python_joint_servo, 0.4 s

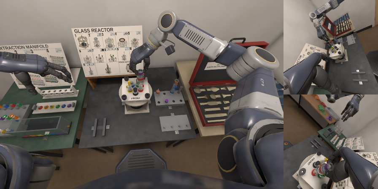R joints 28 87 -79 76 114 -76 -54, 494 -29 317, 1 1 -100, -17 99 0, 18, tips 15 27 124, 24 60 125, 5 61 125, -10 43 56, -22 42 51. L joints 80 79 -52 104 112 -100 -34, 369 296 404, 0 0 -100, -44 90 0, 96, tips 15 11 123, 24 -105 124, 6 -105 125, -10 -40 66, -22 -39 59. Torso joints 648. Base. Camera 103 -5 720, 53 -5 -84, -8 -100 0
right.servo_j([0.496, 1.519, -1.387, 1.324, 1.987, -1.330, -0.948])
right.gripper.move(0.018)
right.move_thumb(0.015, 0.027, 0.124)
right.move_index(0.024, 0.060, 0.125)
right.move_middle(0.005, 0.061, 0.125)
right.move_ring(-0.010, 0.043, 0.056)
right.move_little(-0.022, 0.042, 0.051)
left.servo_j([1.390, 1.370, -0.910, 1.817, 1.957, -1.741, -0.589])
left.gripper.move(0.096)
left.move_thumb(0.015, 0.011, 0.123)
left.move_index(0.024, -0.105, 0.124)
left.move_middle(0.006, -0.105, 0.125)
left.move_ring(-0.010, -0.040, 0.066)
left.move_little(-0.022, -0.039, 0.059)
torso.move(0.648)
base.move(0.000, 0.000, 0.000)

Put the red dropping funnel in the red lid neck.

right.servo_j([0.493, 1.520, -1.386, 1.323, 1.986, -1.330, -0.947])
right.gripper.move(0.017)
right.move_index(0.024, 0.061, 0.126)
right.move_little(-0.021, 0.042, 0.051)
left.move_index(0.024, -0.105, 0.125)
left.move_ring(-0.010, -0.040, 0.065)
left.move_little(-0.021, -0.039, 0.059)
